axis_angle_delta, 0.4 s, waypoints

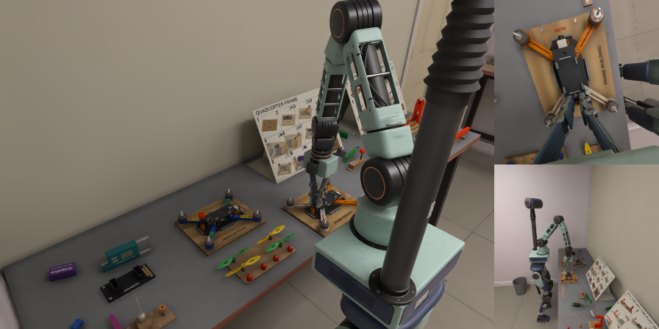R 346 -150 65, 0 0 -100, -100 -2 0, 13. Base. Camera -277 664 833, 66 -54 -53, -64 -77 -1

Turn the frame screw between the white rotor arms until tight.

position: 0.1 0.0 0.0; rotation: -0.01 0.00 -1.00 6.9; gripper: 0.6
base: 0.0 0.0 0.0
